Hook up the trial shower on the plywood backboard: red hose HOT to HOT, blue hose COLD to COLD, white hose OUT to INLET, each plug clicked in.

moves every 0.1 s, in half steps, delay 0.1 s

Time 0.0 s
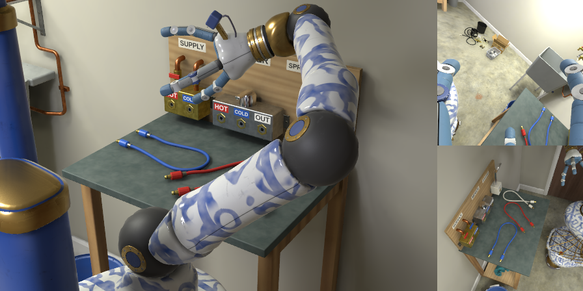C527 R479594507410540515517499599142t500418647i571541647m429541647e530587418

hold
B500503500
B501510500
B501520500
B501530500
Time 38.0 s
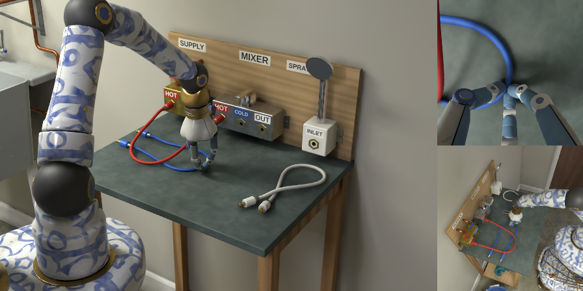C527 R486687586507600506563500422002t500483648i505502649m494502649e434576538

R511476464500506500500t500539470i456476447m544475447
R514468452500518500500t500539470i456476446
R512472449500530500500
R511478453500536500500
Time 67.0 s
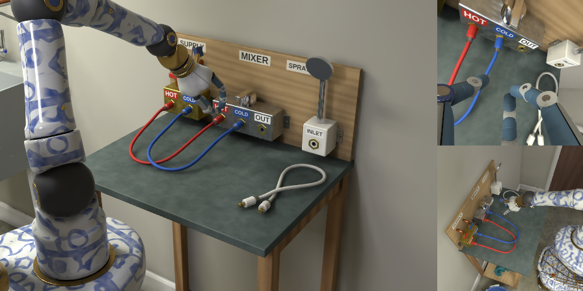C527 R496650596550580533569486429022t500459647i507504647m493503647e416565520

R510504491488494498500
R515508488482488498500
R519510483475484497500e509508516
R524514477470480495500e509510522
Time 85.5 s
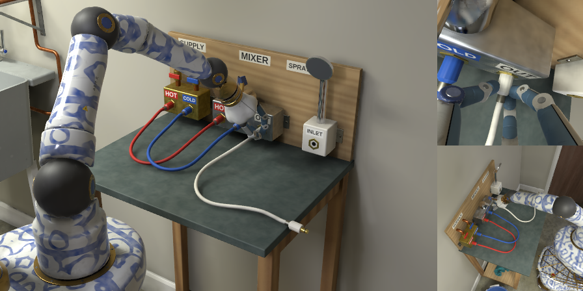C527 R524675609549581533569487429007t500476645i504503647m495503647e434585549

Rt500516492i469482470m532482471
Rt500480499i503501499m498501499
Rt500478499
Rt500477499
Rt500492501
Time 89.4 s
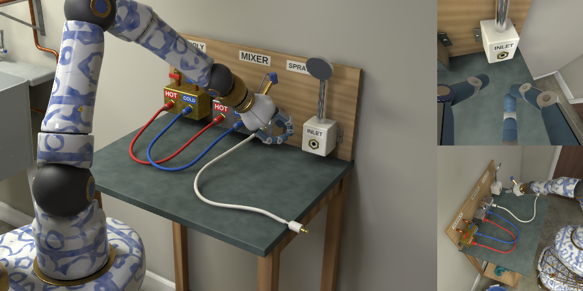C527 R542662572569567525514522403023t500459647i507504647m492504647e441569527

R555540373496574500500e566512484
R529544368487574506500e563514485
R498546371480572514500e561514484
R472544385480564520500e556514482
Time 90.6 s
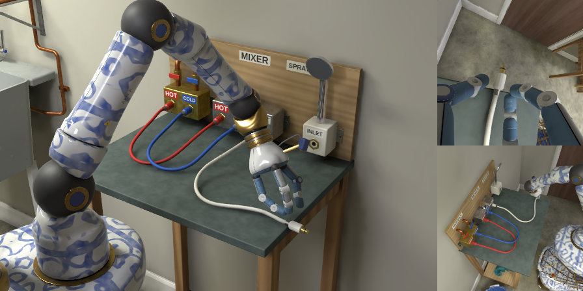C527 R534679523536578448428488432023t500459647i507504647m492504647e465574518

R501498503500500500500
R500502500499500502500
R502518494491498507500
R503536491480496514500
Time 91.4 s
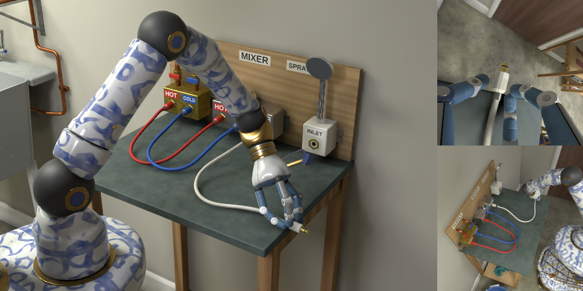C527 R534687521530574440430474433022t500459647i508504647m493505646e472582523

hold
Rm499499502
R500500500t500502500i497499500m500499501
Rt500505500i495498500m502497501
Rt500505500m502498500
Rt500505500i496498499
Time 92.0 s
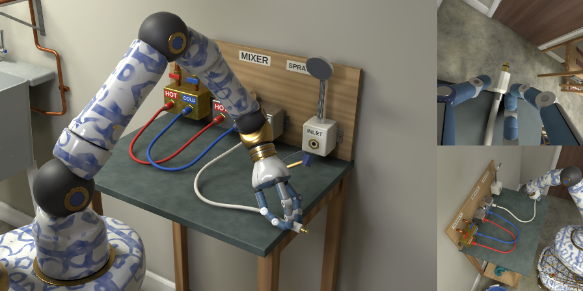C527 R534687521530574440430474433018t500463647i508503648m495504647e472582523

Rt500505500
Rt500505500
R501502498t500505500
Rt500506500
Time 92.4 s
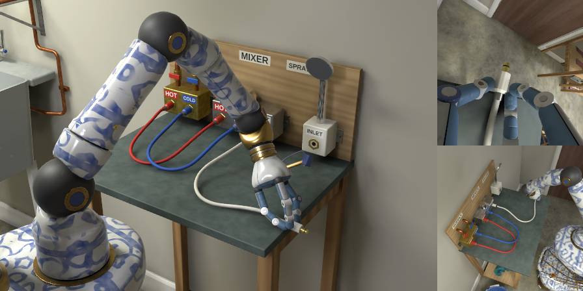C527 R534687521530574440430474433014t500469647i508503648m495504647e472582523

Rt500503499i492497496m504497497
R502502501t500514494i477489484m519489486
Rt500527486i463481466m533480468
R500502500t500535479i457478450m540477453
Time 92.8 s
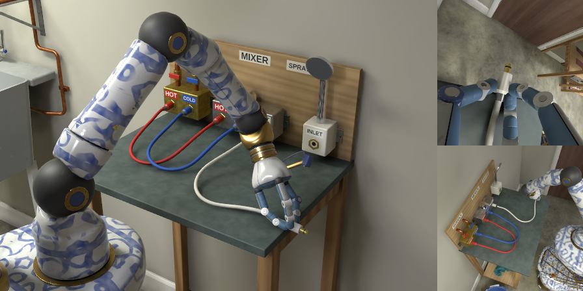C527 R534688521530574440430474433009t500473645i506501647m497502646e472582523

Rt500530484i460480458m536480461
Rt500524489i464483468m531483471
Rm530483471
R500496500
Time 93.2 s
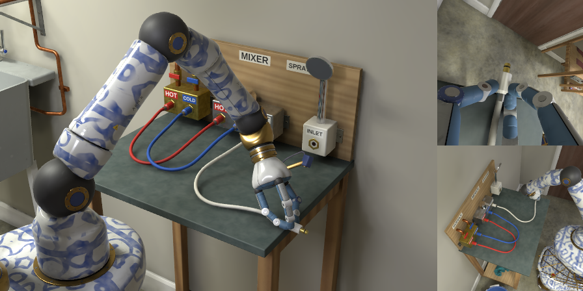C527 R534688521530574440430474433008t500474645i507500647m497501646e472582523

R500478504i464483468
R502454507500498500500
R500436511500486496500
R500430513496474492500
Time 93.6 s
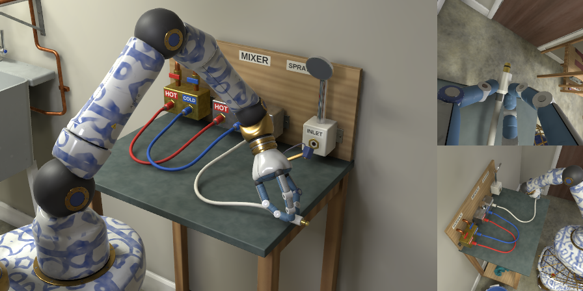C527 R535679523534574442433475430008t500474645i507500647m497501646e468577521

R501434515495466490500t500526487i463482465m532482468
R502444518495464490500t500529485i460481459m535480463
R502454524495464490500t500532482i458479453m538479457
R504462529495464490500t500534480i457479450m539478454
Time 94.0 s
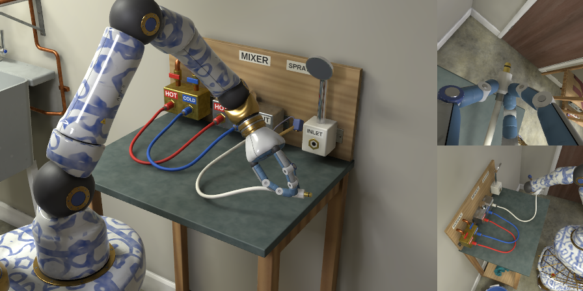C527 R535668526551570449449477417008t500474645i507500647m497501646e460571517

R507470532497466490500
R507476534501464492500
R508484537501464492500t500533481
R507488539502464494500
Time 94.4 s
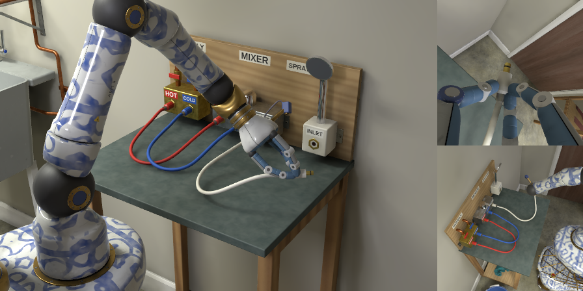C527 R537662535569564467474479406007t500474645i507500647m497501645e452566513

R508494541501462496500t500529485i460480458m535480462
R509496540503462497500t500527486i462481462m533481465
R511498540504462500500t500530484i459480456m536480460
R511500540504464501500t500533481i457478450m539478454
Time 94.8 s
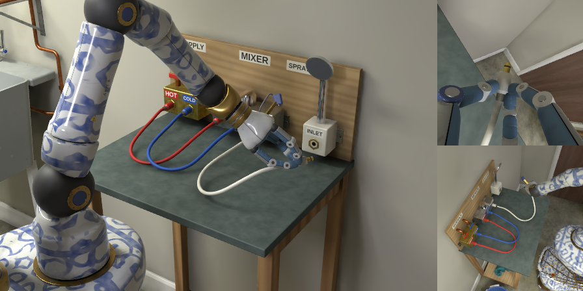C527 R540661545576564488500481402007t500474645i507500647m497501646e450565510

R512502543504464501500
R514502543503462503500
R514504543502462507500
R514508543501462509500
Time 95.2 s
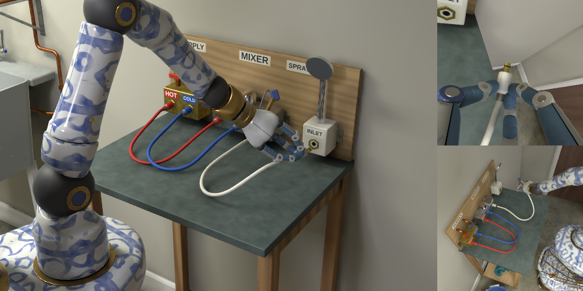C527 R542662555575566510527483405007t500474645i507500647m498501645e451564509

R517512547501464509500
R519516547500464511500
R521526546498466510500e528518521
R522532544498468510500e515524552
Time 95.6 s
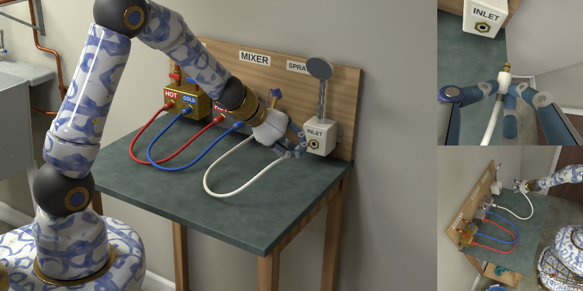C527 R545666565565571528552486416007t500474645i507500647m498501645e456567511

R524532545497468509500e507530567
R525530548497472509500e520534556
R525526541498480506500e529532536
R524518534e526526522
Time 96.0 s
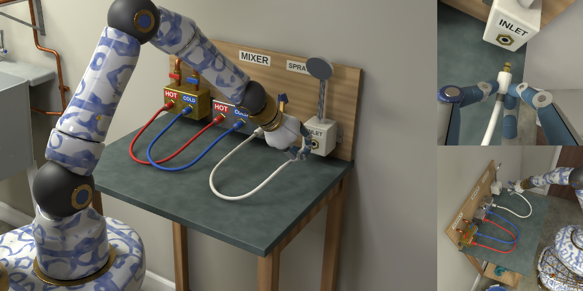C527 R550673575553576537568488428007t500474645i507500647m498501645e460574523

R515508523e517516513
R507502511e507506505
Re503502499
hold
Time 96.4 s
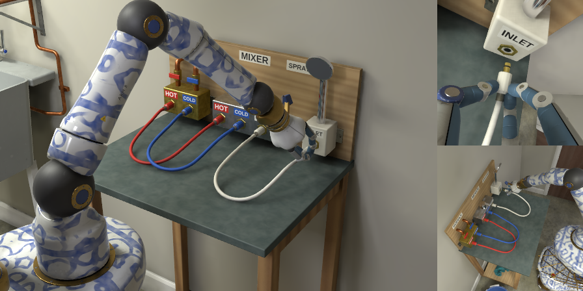C527 R552675578553576538569488428007t500474645i507500647m498501645e462576525

Rt500530483i458480455m536479459
Rt500525488i463482465m532482468
R500500506499500502500t500523489i465483468m530483471
R498500516497502503500
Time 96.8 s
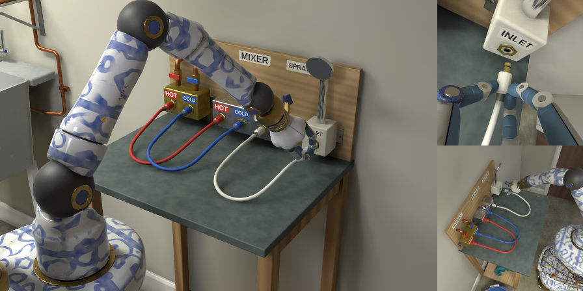C527 R552675579553576538568488428008t500474645i507500647m497501646e461577526

R501500522t500525488i463482465m532482468
R506498519t500529485i460481459m535480463
R508500512t500532482i458479453m537479457
R505498510t500531483i458480455m537479459
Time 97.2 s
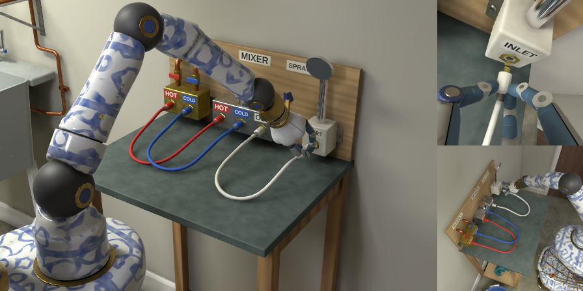C527 R553675583552577536568488428007t500474645i507500647m497501646e459580532

R505498508t500525488i463482465m532482468
R505500508t500523489i464483468m530483471
R505500508
R505498508
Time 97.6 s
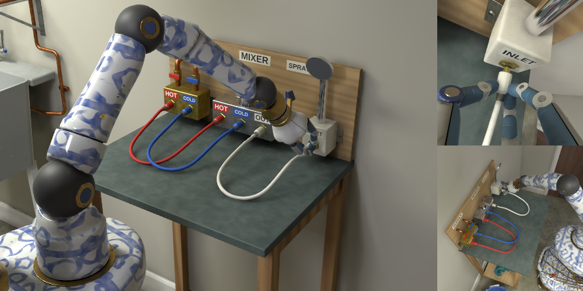C527 R554675584553577536568488428008t500474645i507500647m497501646e459581534

Rt500527486i461481462m534481465
R502500505t500530484i459480456m536479460
Rt500533481i457478450m539478454
hold
hold
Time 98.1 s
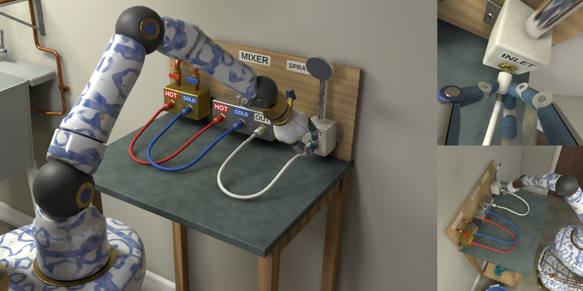C527 R555675585553577536568488427007t500475645i506501647m497501646e459582535

hold
R505500508
R511500517
R514502520
R515502518
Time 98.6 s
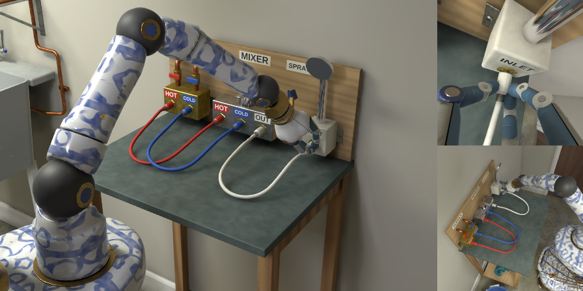C527 R556675586552577536568488428007t500475644i506501647m497502646e459583536

R518504521
R519504524
R515504518
hold
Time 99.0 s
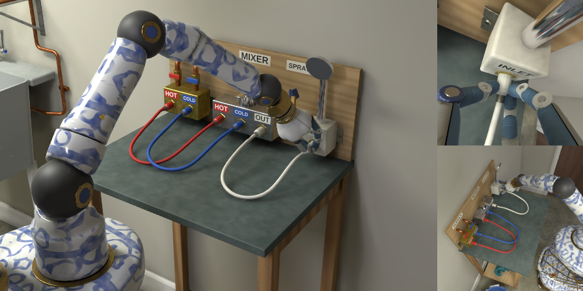C527 R557675587552578536568488428007t500475644i506501647m497502646e460585538

hold
R504502506
R495500496
R493500495
hold
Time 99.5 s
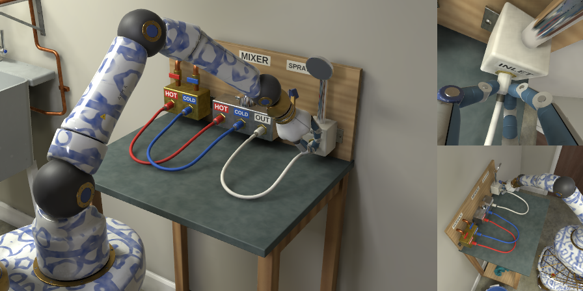C527 R556675587552577536568488428007t500475644i506501647m497502646e460583537

hold
R496500499t500515493i468484471m527484475
Rt500479499i501503499m496502501
Rt500478499
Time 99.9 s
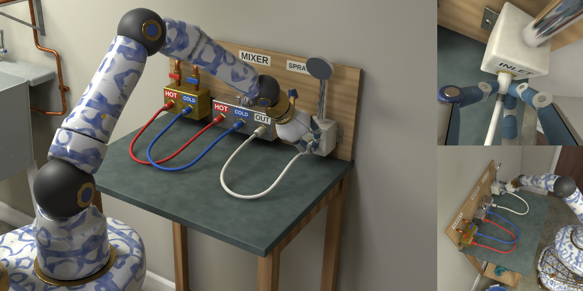C527 R556675587553577536567487427010t500471644i507500647m497501646e460583537

Rt500477498
Rt500493501
Rt500504503
Rt500508503i498500500
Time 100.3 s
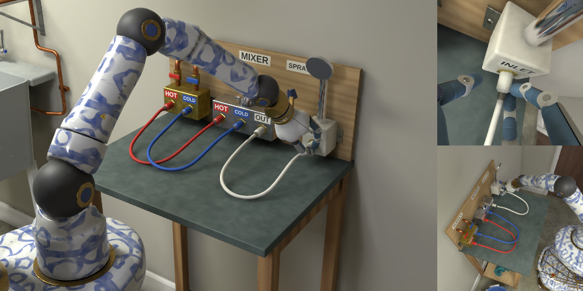C527 R556675587553577536568488428026t500453645i508504647m493503647e459583536

hold
Rt500502501
hold
hold
R490476481500502500500t500511500i519511499m481512500
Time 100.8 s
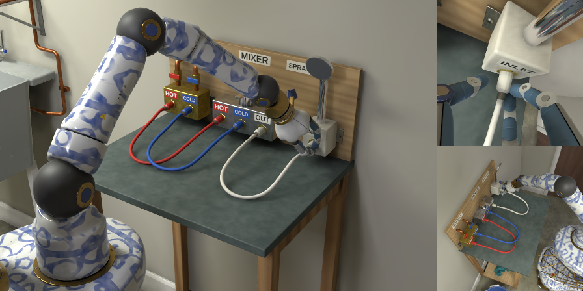C527 R556675587553577536568488428023t500458647i508504647m493504647e459583536

R480450463t500506500i524514499m476514500
R467430450t500497500i525515500m474515500
R464424442t500487500i521512500m479512500
R460420441t500484500i518510500m482510500
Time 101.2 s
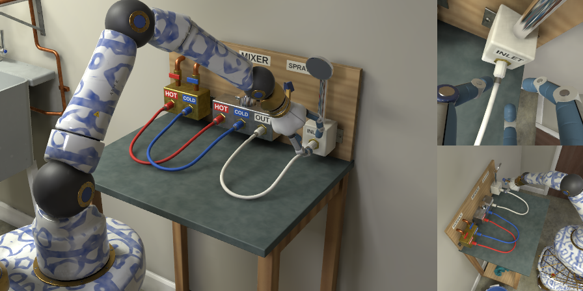C527 R551664578553577536567488427057t500461647i531518647m469518647e451573528

R460420441t500483500i517510500m483510500
R461424443t500483500i516510500m484509500
R464428448t500483500i516509499m484509499
R468438454t500483500i516509499m484509499
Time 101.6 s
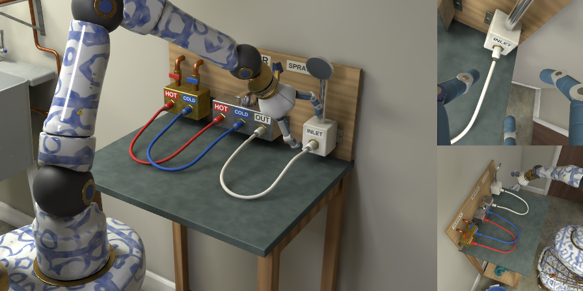C527 R542647566553577536567488427104t500439647i552530647m448530648e439563514

R473446462t500485500i516509499m484509499
R479458471t500489500i512507500m488507500e471486464
R485468477t500492500m494504500e476492478
R492484488e487496489
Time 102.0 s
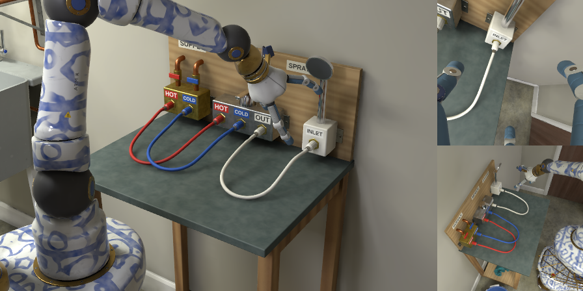C527 R537636559553577536567488427142t500421647i571541646m429541647e432560505

Re496498499
hold
R500500500
hold
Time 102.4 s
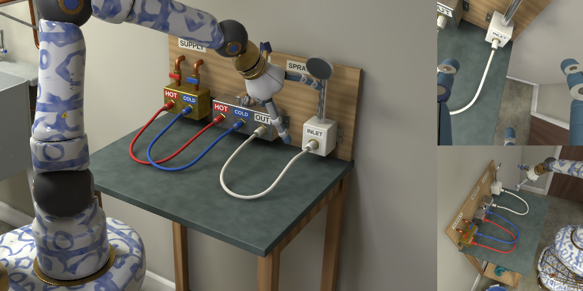C527 R536635558553577536567487427142t500417647i571541647m429541647e432560505

hold
hold
hold
hold
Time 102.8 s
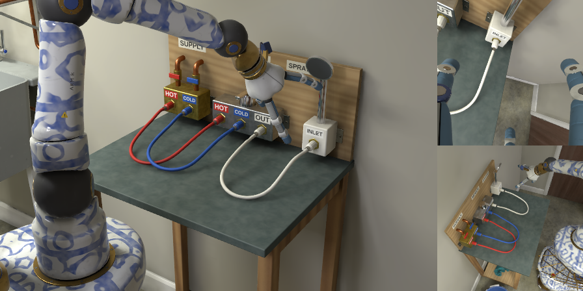C527 R536635558553577536567487427142t500417647i571541647m429541647e432560505

hold
hold
hold
hold
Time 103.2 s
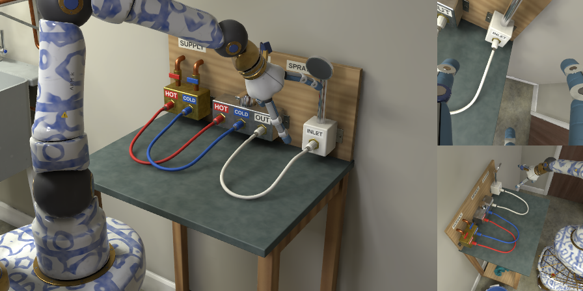C527 R536635558553577536567487427142t500417647i571541647m429541647e432560505

done
